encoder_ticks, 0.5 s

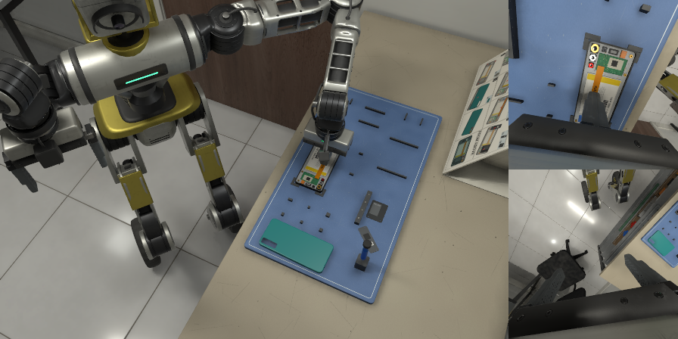R joints 155 36 -120 95 -41 101 -131, 358 -184 381, 0 0 -100, 0 100 0, 110. L joints 72 87 -85 124 -98 80 -13, 320 365 29, 0 0 -100, -76 -65 0, 0. Torso joints 344. Base. Camera 910 -45 1059, -52 19 -83, 40 92 -4
3812,2462,678,3124,1586,3197,555,110,2868,3043,1086,3456,935,2960,1903,0,344,0,0,2048

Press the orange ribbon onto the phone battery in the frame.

3812,2462,678,3123,1586,3198,555,110,2881,3038,1106,3448,956,2983,1908,28,344,0,0,2048
